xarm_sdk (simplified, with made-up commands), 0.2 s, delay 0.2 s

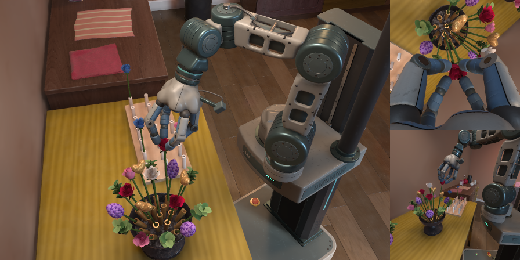R 459 -14 1144, 43 9 -90, 88 -28 39, 27, tips 0 -21 157, 23 0 157, 0 25 157, -23 0 157. Base. Camera 771 571 1847, -39 -58 -71, -83 56 0
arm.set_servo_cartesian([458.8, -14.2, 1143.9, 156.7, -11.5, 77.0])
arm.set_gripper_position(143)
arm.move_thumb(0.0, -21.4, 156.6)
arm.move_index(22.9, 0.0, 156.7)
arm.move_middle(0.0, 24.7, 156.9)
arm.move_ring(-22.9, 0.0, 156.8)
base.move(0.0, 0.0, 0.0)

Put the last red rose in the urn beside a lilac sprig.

arm.set_servo_cartesian([460.6, -12.8, 1131.7, 156.9, -11.1, 76.9])
arm.set_gripper_position(64)
arm.move_thumb(0.0, -14.3, 153.5)
arm.move_index(7.9, 3.0, 149.7)
arm.move_middle(0.0, 8.9, 149.7)
arm.move_ring(-8.9, 3.0, 149.8)
